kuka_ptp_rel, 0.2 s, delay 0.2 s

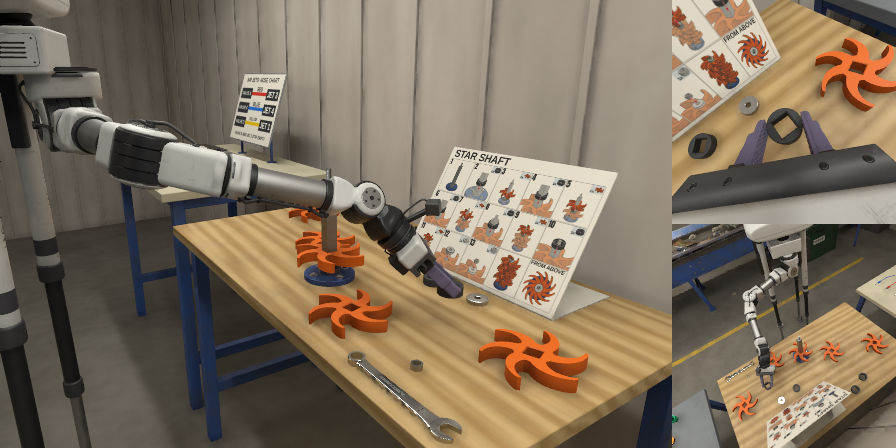R joints 69 87 -106 73 -115 33 37, 906 -372 74, 70 -19 -69, -26 -97 1, 46. Torso joints 630. Base. Camera 471 -1142 446, 26 92 -29, 96 -28 0

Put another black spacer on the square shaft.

PTP_REL {A1 2.51, A2 3.16, A3 2.33, A4 7.66, A5 -0.88, A6 3.82, A7 3.99}
GRIP(35.0)
